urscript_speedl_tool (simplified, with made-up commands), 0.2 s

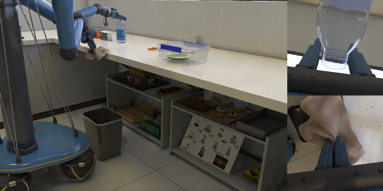R -328 325 1858, 35 90 28, 71 -44 55, 8. L -161 155 2249, 79 34 51, -54 0 84, 55. Base. Camera 1091, 0 33 94, 100 0 0

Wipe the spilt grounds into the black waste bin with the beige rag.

right: speedl(in_tool([0.001, 0.034, -0.110, -0.34, 0.02, -0.04]), a=5)
right: rq_move(244)
left: speedl(in_tool([0.000, 0.000, 0.000, 0.00, 0.00, 0.00]), a=5)
left: rq_move(114)
set_base([0.000, 0.000, 0.00])
